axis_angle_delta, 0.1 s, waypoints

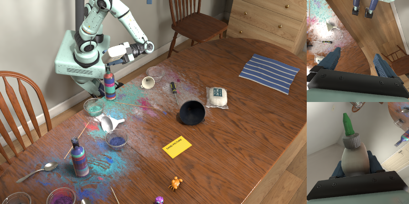R 97 -454 319, -82 -56 10, 34 -62 -70, 50. L 296 -25 428, 0 0 -100, 0 100 0, 94. Camera 273 -1636 1137, 3 73 -68, 100 -2 2

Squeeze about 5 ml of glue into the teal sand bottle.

right position: -0.6 1.1 0.9; rotation: -0.89 -0.46 0.00 9.4; gripper: 4.6
left position: 0.0 0.0 0.0
